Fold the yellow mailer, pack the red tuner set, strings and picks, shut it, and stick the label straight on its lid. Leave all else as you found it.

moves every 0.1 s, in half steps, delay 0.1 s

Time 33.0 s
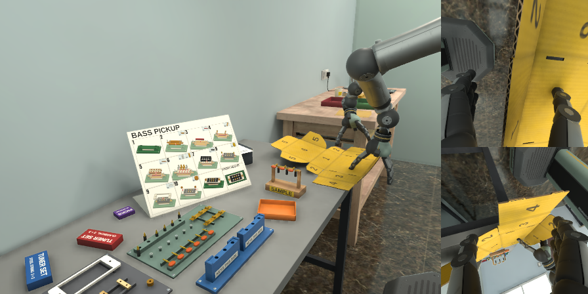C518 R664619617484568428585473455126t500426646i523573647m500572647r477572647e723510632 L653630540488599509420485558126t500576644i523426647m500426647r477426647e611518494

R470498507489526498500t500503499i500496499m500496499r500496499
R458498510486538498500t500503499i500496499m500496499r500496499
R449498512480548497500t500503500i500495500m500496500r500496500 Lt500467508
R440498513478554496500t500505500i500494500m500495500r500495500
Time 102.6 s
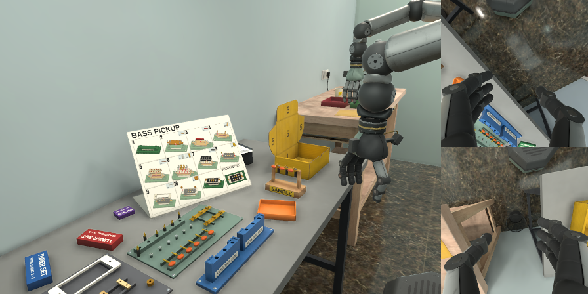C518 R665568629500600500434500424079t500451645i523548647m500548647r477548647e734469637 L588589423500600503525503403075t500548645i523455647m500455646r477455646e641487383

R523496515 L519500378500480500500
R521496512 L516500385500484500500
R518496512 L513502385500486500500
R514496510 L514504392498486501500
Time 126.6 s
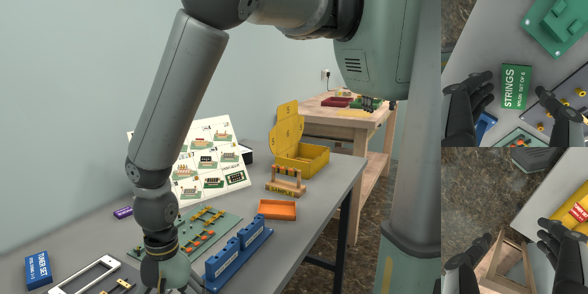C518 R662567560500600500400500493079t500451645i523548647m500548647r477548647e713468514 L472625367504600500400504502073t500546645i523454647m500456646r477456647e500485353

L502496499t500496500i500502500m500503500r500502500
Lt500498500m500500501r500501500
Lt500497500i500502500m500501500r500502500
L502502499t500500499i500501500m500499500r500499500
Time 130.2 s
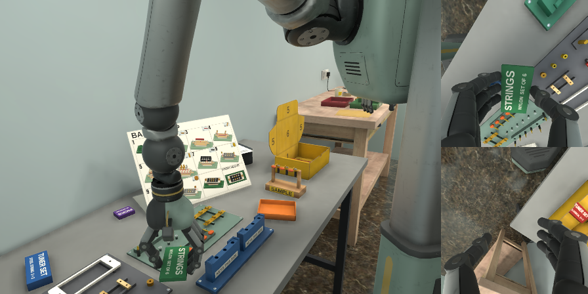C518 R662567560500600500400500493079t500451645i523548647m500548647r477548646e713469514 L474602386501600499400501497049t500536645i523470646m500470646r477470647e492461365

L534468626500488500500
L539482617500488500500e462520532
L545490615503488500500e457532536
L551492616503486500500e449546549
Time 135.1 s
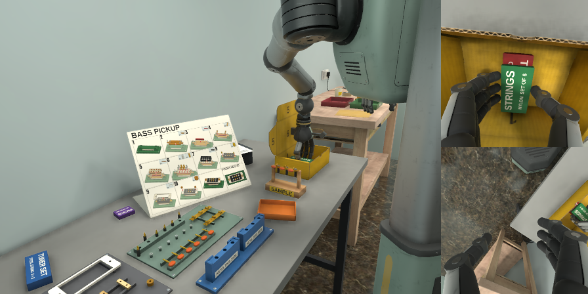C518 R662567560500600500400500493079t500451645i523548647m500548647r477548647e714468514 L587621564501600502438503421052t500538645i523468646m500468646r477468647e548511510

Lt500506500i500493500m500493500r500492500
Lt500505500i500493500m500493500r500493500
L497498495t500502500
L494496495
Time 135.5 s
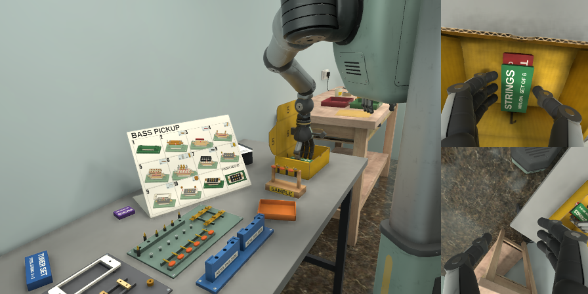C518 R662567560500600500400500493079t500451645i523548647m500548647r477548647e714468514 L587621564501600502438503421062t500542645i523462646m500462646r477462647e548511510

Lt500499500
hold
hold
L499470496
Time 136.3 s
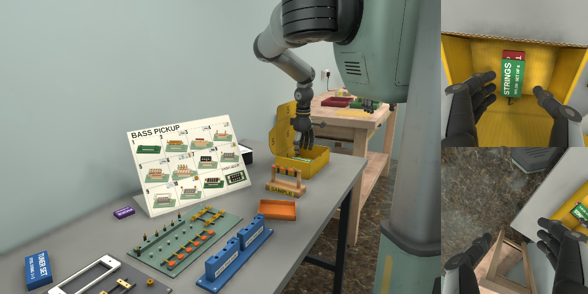C518 R662567560500600500400500493079t500451645i523548647m500548647r477548647e714468514 L585606562501600503438503421065t500542645i523460646m500460646r477460647e540502512

L433444417498512501500
L421462399498516501500e386470468
L415470391500520500500e387472458
L413476392500522500500e392476449
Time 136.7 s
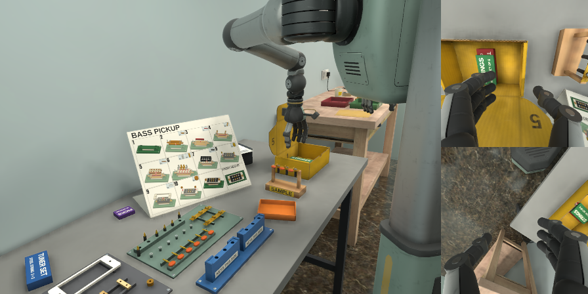C518 R662567560500600500400500493079t500451645i523548647m500548647r477548647e714469514 L571595543501600503431503428065t500542645i523459646m500459646r477459647e515493507

L411476399498524501500
L408480409500526503500
L402480415500528503500t500502500i500498500m500498500r500499500
L399484417500530500500r500498500
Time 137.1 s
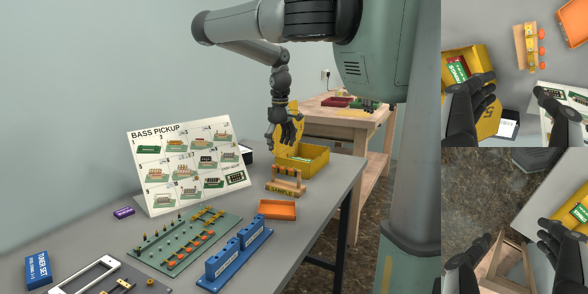C518 R662567560500600500400500493079t500451645i523548647m500548647r477548647e714469514 L551590522501600504419503442065t500542645i523459646m500459646r477459647e492488494

L397488421500532500500t500502500i500498500m500498500e413486400
L394492424501536502500e421488389
L393494426501538502500e427498377
L392498427501540502500e438502365
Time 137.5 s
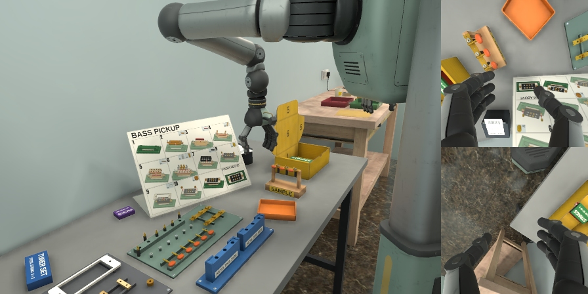C518 R662567560500600500400500493079t500451645i523548647m500548647r477548647e714468514 L528587506502600505407503465069t500544645i523458646m500458646r477458647e472485471

L392498432501542502500
L391498433501542502500
L390500431500542500500
L391502430500544500500
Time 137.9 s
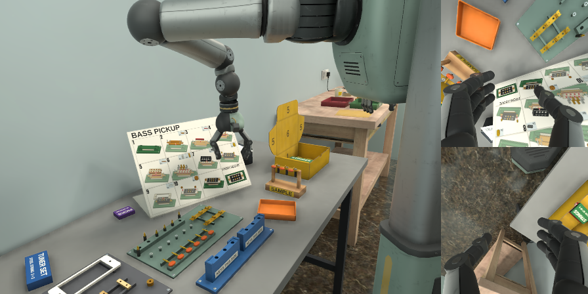C518 R662567560500600500400500493079t500451645i523548647m500548647r477548647e714469514 L505587491503600505400503495069t500544645i523458646m500458646r477458647e461487438

L392504432503544500500t500502500i500498500m500498500r500498500
L391506433503542500500t500503500
L389508434501540502500i500498500m500498500r500498500e522520403
L388510433501538502500e521508423
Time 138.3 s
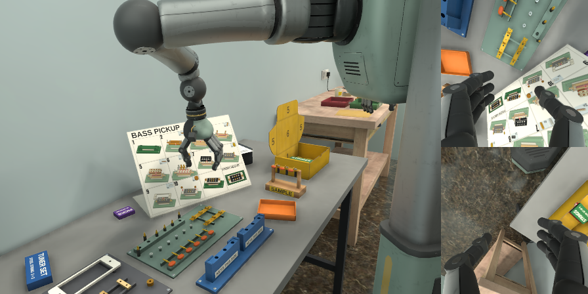C518 R662567560500600500400500493079t500451645i523548647m500548647r477548647e714469514 L481588476506600505404504526072t500545645i523456646m500456646r477456647e462491407

L385510432503536500500t500501500e518494443
L381514430500534500500e515492460
L382516434501532502500
L393520454503528500500
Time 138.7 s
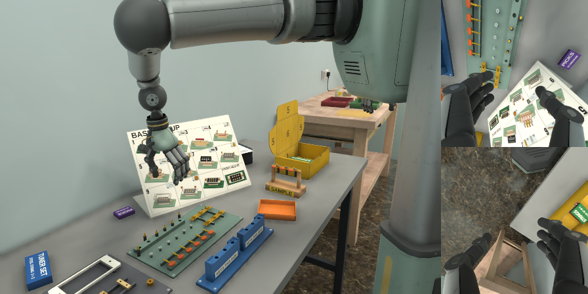C518 R662567560500600500400500493079t500451645i523548647m500548647r477548647e714468514 L455591461508600505414504550073t500546645i523456646m500456646r477456647e467492393

L404524480501524502500
L407536507501522502500
L406546530500520500500
L406554540500518500500
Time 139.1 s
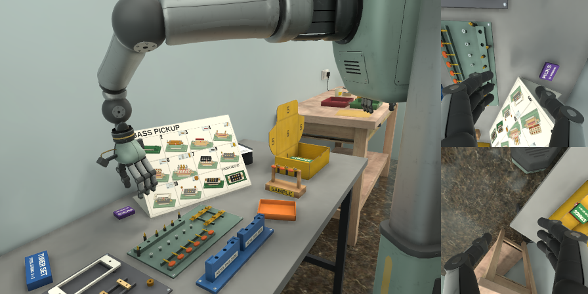C518 R661567560500600500400500493079t500451645i523548647m500548647r477548647e714468514 L433599459510599504424504565073t500546645i523456646m500456646r477456647e464490400

L408554544500514503500
L426542534501510504500
L452528522502506503500
L477514509501504502500
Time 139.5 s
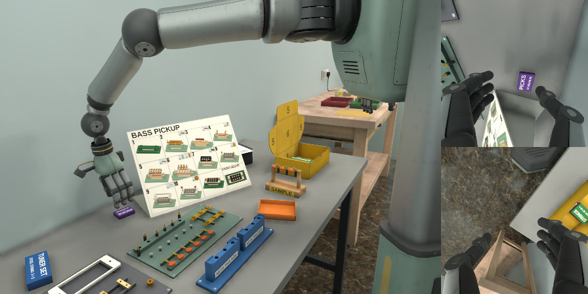C518 R661567560500600500400500493079t500451645i523548647m500548647r477548647e714468514 L415610467510599503431505572073t500547645i523456646m500456646r477456647e460492428

hold
hold
hold
hold
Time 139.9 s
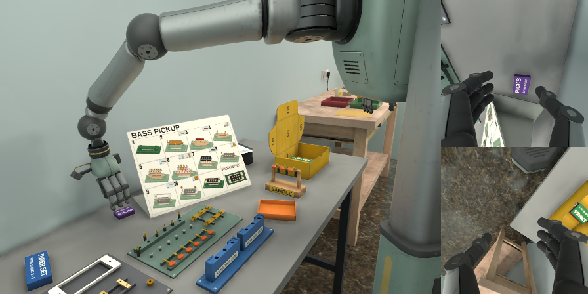C518 R662567560500600500400500493079t500451645i523548647m500548647r477548646e714468514 L413611468510599503432504573073t500547645i523456646m500456646r477456647e461495433

hold
L504496499
L507496500
hold
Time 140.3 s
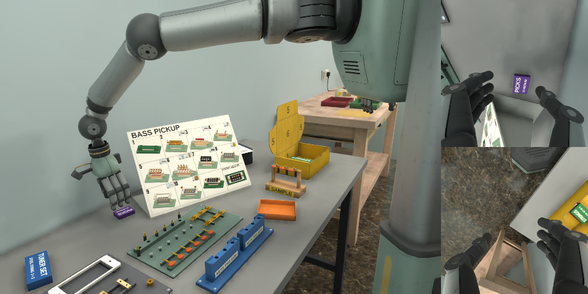C518 R661567560500600500400500493079t500451645i523548647m500548647r477548647e714468514 L413611468510599503432504573073t500547645i523456646m500456646r477456647e461494433

hold
L502498499
hold
L503506508t500497500i500503500m500503500r500503500
L505526531t500495500i500505500m500505500r500505500
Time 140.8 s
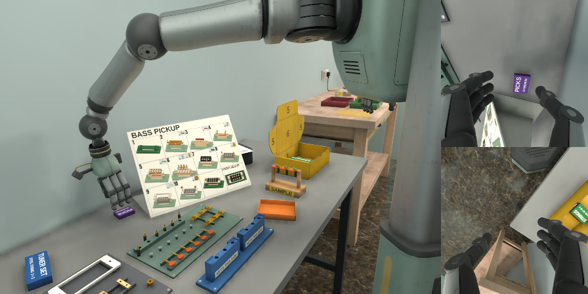C518 R661567560500600500400500493079t500451645i523548647m500548647r477548647e714468514 L414611468510599503432504573073t500547645i523456646m500456646r477456647e461494433

L507542544i500505500m500505500
L509544533t500499500i500501500m500501500r500501500
L509538516t500496500i500502500m500502500r500502500
L508528504t500499500i500501500m500501500r500501500
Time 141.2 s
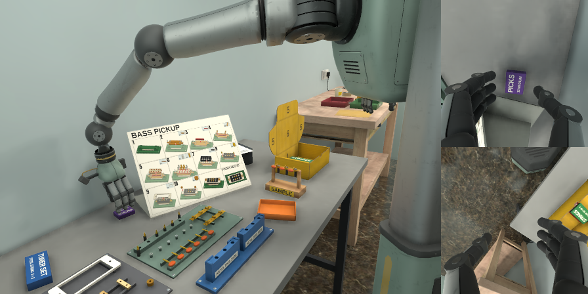C518 R661567560500600500400500493079t500451645i523548647m500548647r477548647e714468514 L414619476510599503432504573066t500543645i523460646m500460646r477460647e463500442

L506518501
Lt500496500i500503500m500503500r500503500
Lt500499500i500501500m500501500r500501500
Lt500496500i500502500m500502500r500502500
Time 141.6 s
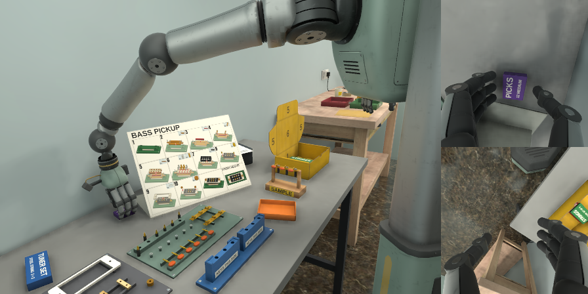C518 R661567560500600500400500493079t500451645i523548647m500548647r477548647e714468514 L415624476510599503432504573063t500541645i523461646m500461646r477461647e464504445

Lt500501500i500500501m500500501r500499500
L503498498t500501500i500500501m500500501r500499500
L503502498t500501500i500499500m500499500r500499500
L502506499r500501500
L502506499i500500499m500500499r500501500
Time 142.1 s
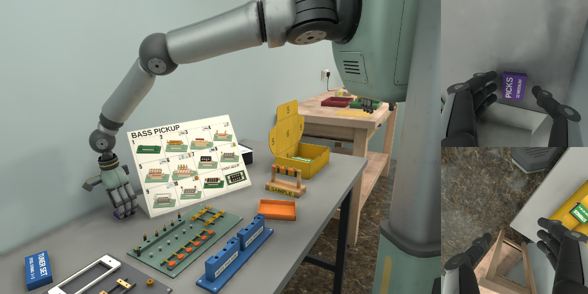C518 R661567560500600500400500493079t500451645i523548647m500548647r477548647e714468514 L415624476510599503432504573061t500540645i523461647m500461647r477461647e464504445

L502504499
L503504498
L503504498
L502504499
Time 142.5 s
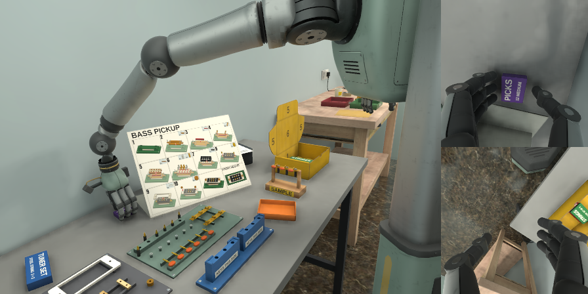C518 R661567560500600500400500493079t500451645i523548647m500548647r477548647e714468514 L415626477510599503432504573061t500540645i523462646m500462646r477462647e465506446

L502504499
L503496498
L503496498
hold
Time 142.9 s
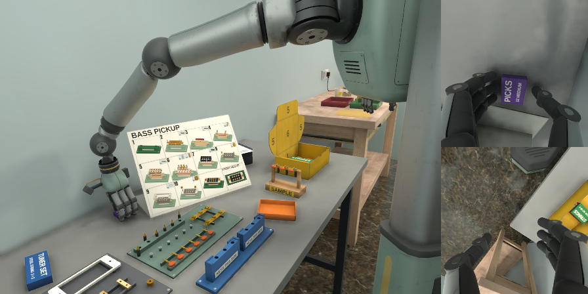C518 R662567560500600500400500493079t500451645i523548647m500548647r477548647e714468514 L415627477509599504432504573061t500540645i523462646m500462646r477462647e465506446

hold
hold
hold
L502498499501500502500t500498500i500502500m500502500r500502500
L502498499502502503500t500495500i500505500m500505500r500505500
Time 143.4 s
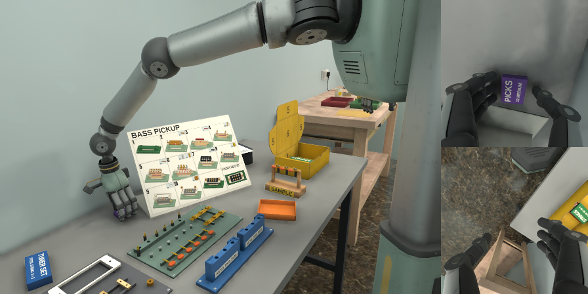C518 R661567560500600500400500493079t500451645i523548647m500548647r477548647e714468514 L415627477510599504432504573061t500540645i523462646m500462646r477462647e465506446

L503498498
L503498498501500502500t500495500m500505500r500505500
Lt500495500i500505500m500505500r500505500
Lt500495500m500505500r500505500
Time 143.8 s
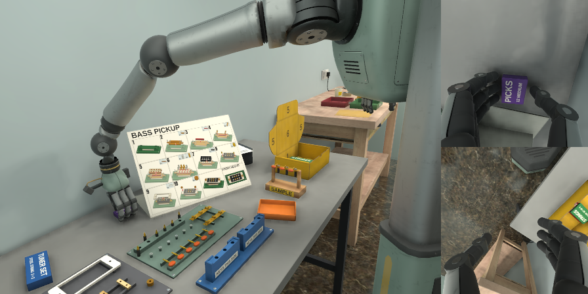C518 R662567560500600500400500493079t500451645i523548647m500548647r477548647e714468514 L415627476508600504432502574051t500536645i523465646m500466646r477467647e464505444

Lt500495500i500504500m500505500r500505500
Lt500495500i500505500m500505500r500505500
Lt500495500m500505500r500505500
Lt500495500i500504500m500505500r500505500
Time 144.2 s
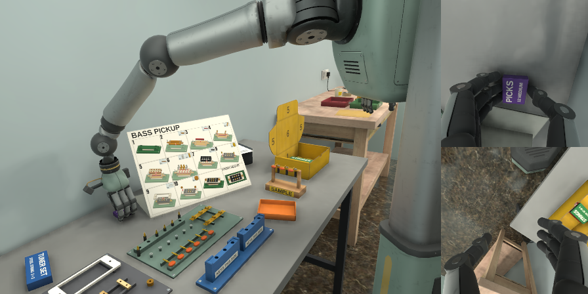C518 R661567560500600500400500493079t500451645i523548647m500548647r477548647e714468514 L415627476508600504432502574041t500531645i523468646m500472646r477472647e464505444

Lt500500499i500504500m500499500r500501500
Li500504501m500499500
Li500504501
Li500504500
Lt500500501i500505500
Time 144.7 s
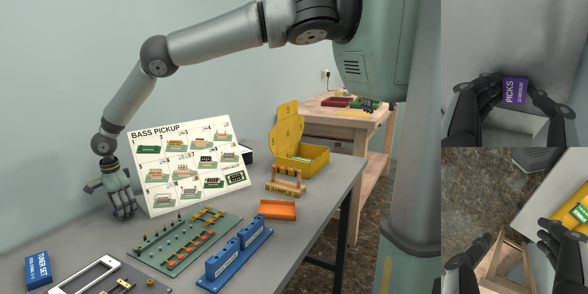C518 R662567560500600500400500493079t500451645i523548647m500548647r477548647e714468514 L415627476508600504432502573042t500531645i523471647m500471647r477473647e464505444

Li500506500
Lt500498500i500501500m500502500r500502499
L502498499t500494498i500502499m500503499r500504499
L500496497t500490498i500503499m500505499r500505499
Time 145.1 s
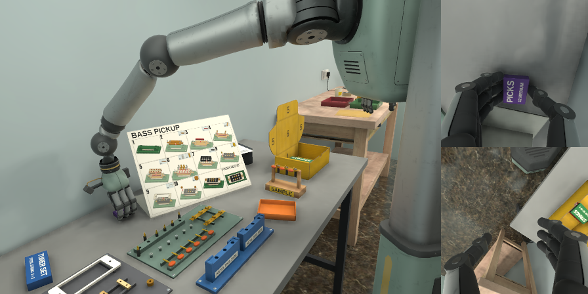C518 R662567560500600500400500493079t500451645i523548647m500548647r477548647e714468514 L415626476508600504432502573043t500532645i523473647m500472647r477473647e464505444

L500490497t500491498i500504499
L500478493i500505499r500505499
L498460484t500492498m500504499r500506499
L498442470500498500500
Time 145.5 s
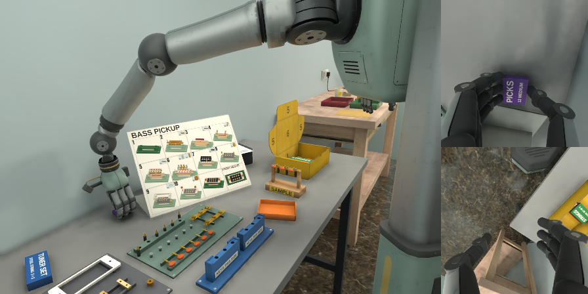C518 R661567560500600500400500493079t500451645i523548647m500548647r477548647e714468514 L415625476508600504432502574039t500530645i523473647m500473646r477474647e464504443

L512434447502496499500
L534434427502492499500
L558436417500486500500
L583436426499480498500
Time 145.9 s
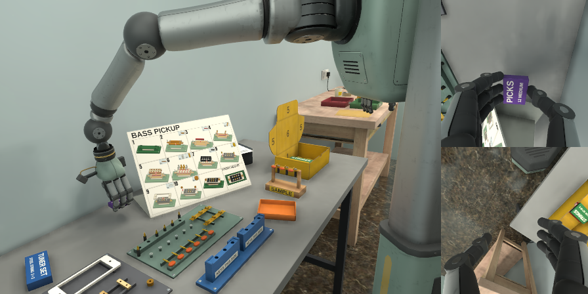C518 R661567560500600500400500493079t500451645i523548647m500548647r477548647e714468514 L417612466508600505430502571039t500530645i523473647m500473646r477474647e461493425

L605436464499476498500
L617442502499474498500e524492417
L621452524499470498500e518502446
L617462537500466497500e509504471
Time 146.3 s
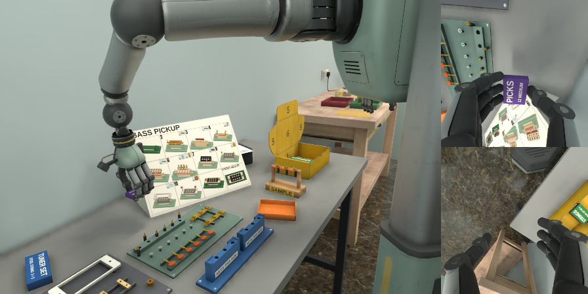C518 R662567559500600500400500493079t500451645i523548647m500548647r477548647e714468514 L438598457506600506419501558039t500530645i523473647m500473646r477474647e465488398

L616468542500464497500e503506493
L617470544499464498500
L619470546500464497500
L619472543500464497500
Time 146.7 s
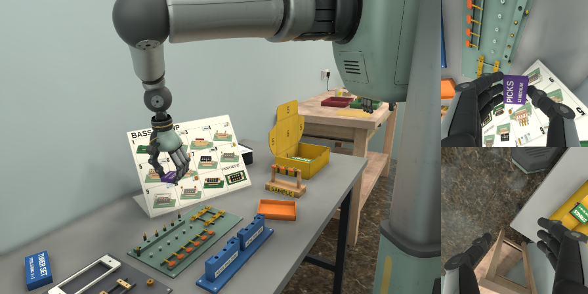C518 R661567560500600500400500493079t500451645i523548647m500548647r477548647e714468514 L463591467504600508406501535039t500530645i523473647m500473646r477474647e467489394

L617470544500466497500
L617468544499470498500
L613466545499474498500
L607466546500478497500
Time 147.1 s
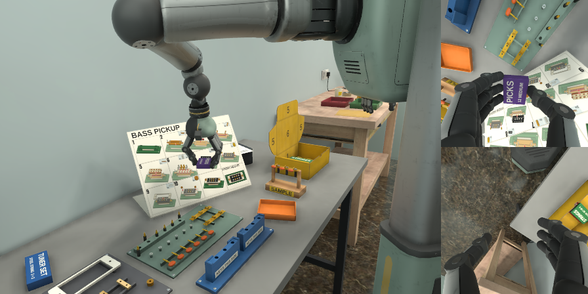C518 R662567560500600500400500493079t500451645i523548647m500548647r477548647e714468514 L489584477503600509401502511039t500530645i523473647m500473646r477474647e463488406

L605466548500480497500
L597468546500484500500
Re498500501 L578474537500490500500e505486614
L553482526500494500500
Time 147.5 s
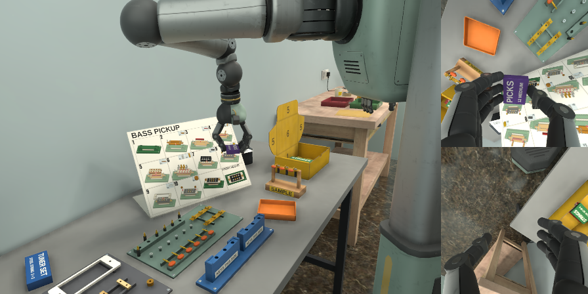C518 R662567560500600500400500493079t500451645i523548647m500548647r477548647e714468514 L511578487502600509400503496039t500530645i523473647m500473646r477474647e460488430

L527490510
L508496497500498497500
L499498496
hold
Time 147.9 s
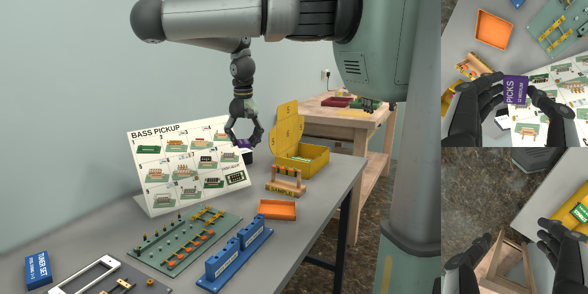C518 R662567560500600500400500493079t500451645i523548647m500548647r477548647e714468514 L518575491502600509400503493039t500530645i523473647m500473646r477474647e461486440

hold
hold
L500500500
hold
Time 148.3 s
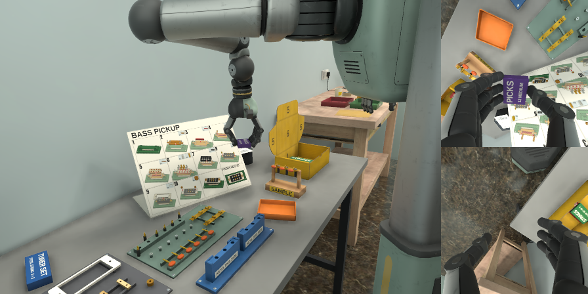C518 R662567560500600500400500493079t500451645i523548647m500548647r477548647e714468514 L518575491503600510400503493039t500530645i523473647m500473646r477474647e461486440

hold
hold
B500497503
B500490510
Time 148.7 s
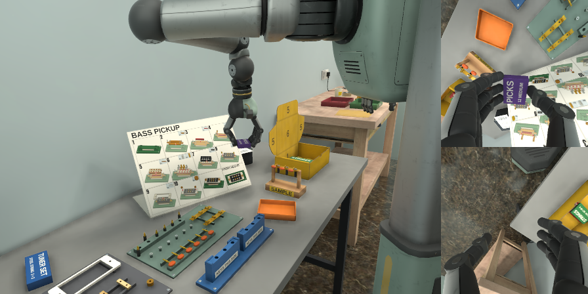C518 R662567560500600500400500493079t500451645i523548647m500548647r477548647e714468514 L518575491503599510400503493039t500530645i523473647m500473646r477474647e461486440

B501481519
B501472528
B502463535
B502456542
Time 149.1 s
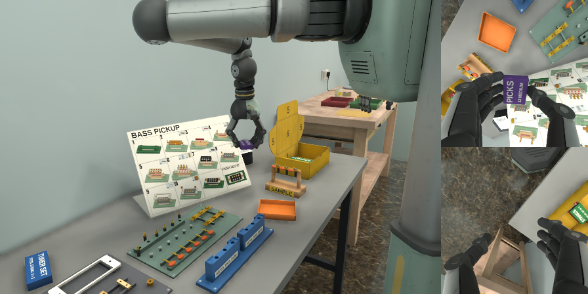C518 R660567564500600500401500487079t500451645i523548647m500548647r477548647e716468521 L521576487503599510401504488039t500530645i523473647m500473646r477474647e468486434

L504498499 B503449550
B504444555
B505439560
B505435564
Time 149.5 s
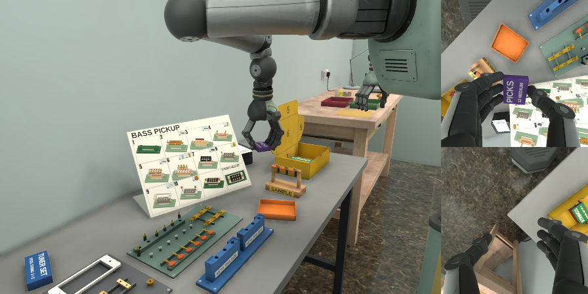C518 R661567575500600500404500473079t500451645i523548647m500548647r477548647e721468541 L533575479501599510404504473039t500530645i523473647m500473646r477474647e488486418

B505432566
B505431568
B506432567
B506433566
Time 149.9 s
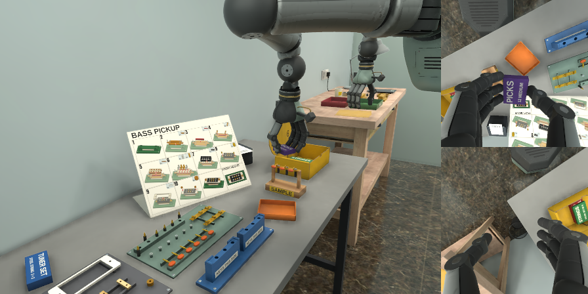C518 R656567591500600500411500454079t500451645i523548647m500548647r477548647e722468569 L551576471499599510411503455039t500530645i523473647m500473646r477474647e519486402

B505435565
B504439561
B504444555
B504450549
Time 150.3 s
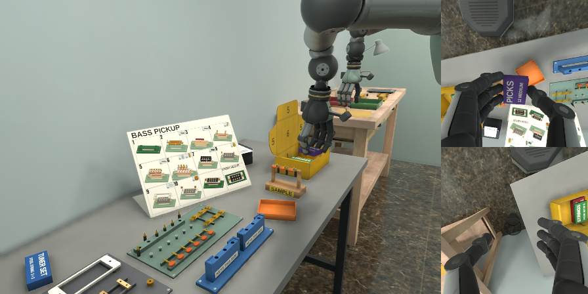C518 R649567605500600500422500438079t500451645i523548647m500548647r477548647e718468596 L570575467497600509422503438039t500530645i523473647m500473646r477474647e552486393

B503456544
B502463536
B501471528
B501480520
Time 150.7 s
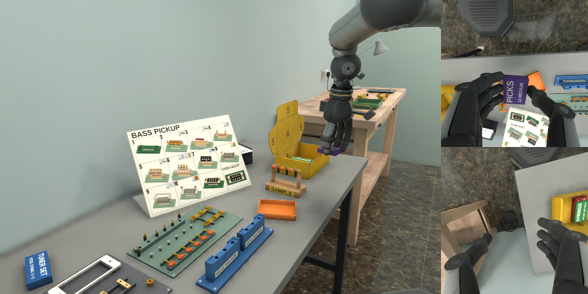C518 R643567614500600500431500428079t500451645i523548647m500548647r477548647e712468614 L583575466495600509431503428039t500530645i523473647m500473646r477474647e575486390

B500489511
L498500494500500500500
hold
hold
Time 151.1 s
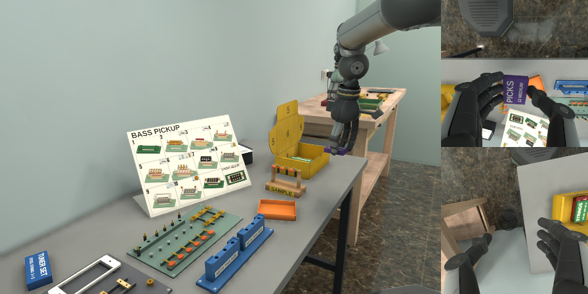C518 R641567616500600500434500425079t500451645i523548647m500548647r477548647e710468619 L586575466495600508434503425039t500530645i523473647m500473646r477474647e582486390

hold
hold
hold
R498502501500494500500t500504500i500497500m500497500r500497500 L504502512
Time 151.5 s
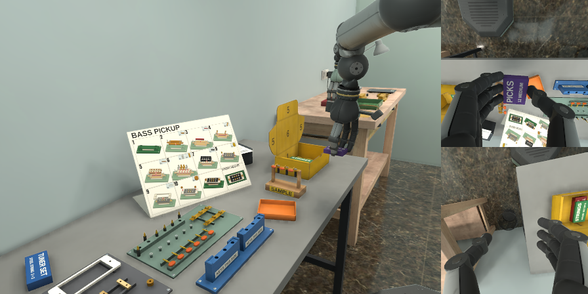C518 R641567615500600500434500425079t500451645i523548647m500548647r477548647e710468619 L586576466495600509433503425039t500530645i523473647m500473646r477474647e581486390

R493504500500488503500t500506500i500495500m500496500r500495500 L503506528
R484508502501478504500m500496500r500495500 L500512552
R477512506501466504500t500505500i500495500m500495500r500495500 L502518575500498500500
R469516508499454506500t500507500i500495500m500495500r500495500 L503524596
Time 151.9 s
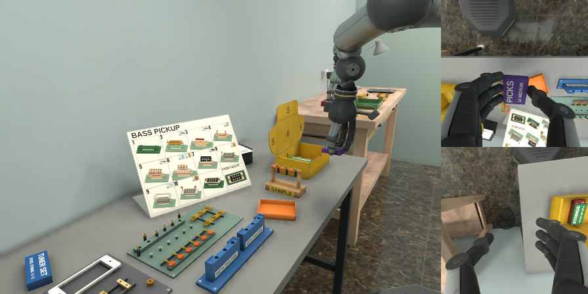C518 R639568616498600500441499419072t500455645i523544647m500545647r477544646e709469619 L586577472495600509434503425039t500530645i523473647m500473646r477474647e577486397

R464520508499446508500t500508500i500495500m500494500r500495500 L503528614500498500500
R460522509500440510500t500504500i500495500m500495500r500495500 L504532625500498500500e464512646
R457524509498434511500t500505500i500495500m500494500r500495500e465504493 L505534634501498502500e478514651
R456522507498428511500t500505500i500495500m500495500r500495500e463510492 L504534640501498502500e493520648
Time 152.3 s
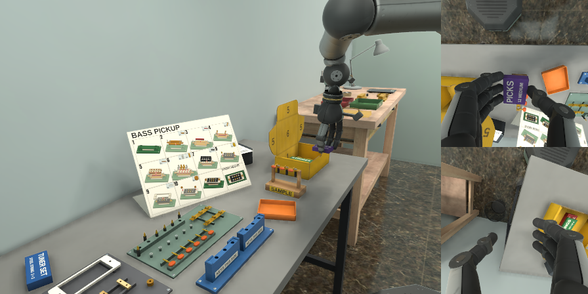C518 R631573618493600498477496403060t500461645i523539647m500539647r477539646e704470618 L586584496496600508435503424039t500530645i523473647m500473646r477474647e567488425

R454522508501426512500i500494500m500495500r500494500e462524495 L504534643502498499500e506526646
R454524508500428510500t500505500i500495500m500495500r500495500 L505534641502496499500e519526636
R454524508498430511500t500505500i500495500m500495500r500494500 L504534637
R457522509500434510500t500505500i500495500m500495500r500495500e453520487 L502532626501498502500t500491498m500503500r500505499
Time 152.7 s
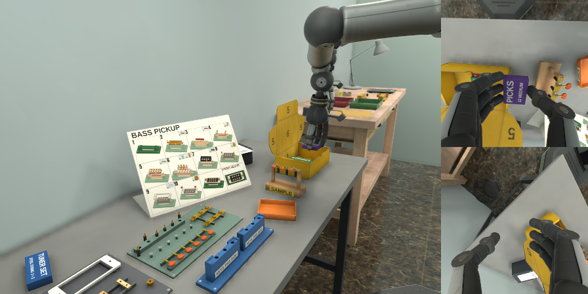C518 R620578620489599491531495405050t500465645i523533647m500534647r477533647e696473617 L586592527496600508437503423039t500530645i523473647m500473646r477474647e567493457

R462520505500442510500t500506500i500495500m500494500r500495500e451526483 L502528616
R466514504500452507500t500506500i500495500m500494500r500495500e454526484 L502524599
R473512504500462507500t500506500i500495500m500494500r500495500e457516481 L501518578503498500500
R480506500501474504500t500505500i500495500m500495500r500495500e469516488 L500512554
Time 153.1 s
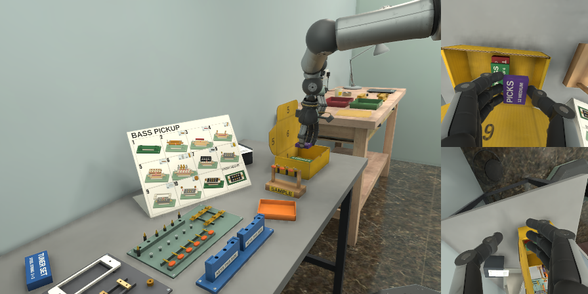C518 R611583622488598485569498427038t500471645i523528647m500527647r477528647e687478614 L586599554495600507437503422039t500530645i523473647m500473647r477474647e577498482

R489502498501484502500t500504499i500498500m500498500r500499500 L502508533
R495500496501492502500t500509497i500495499m500495499r500496499 L500502514
R499498496t500501500i500499500m500499500r500499500
Ri500498500r500498500
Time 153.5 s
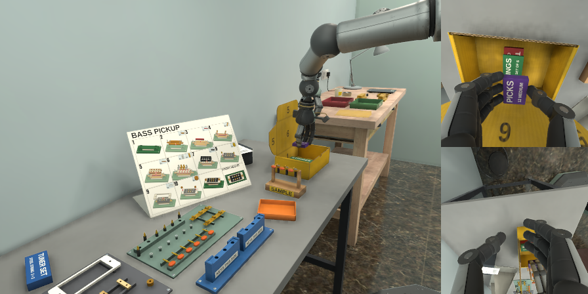C518 R608585622487598483578500438029t500477645i523524647m500523647r477524646e683480612 L586601563495600508438503422039t500530645i523473647m500473647r477474647e582500489

hold
hold
hold
R499498496 L499498496
R498498494 L500498493
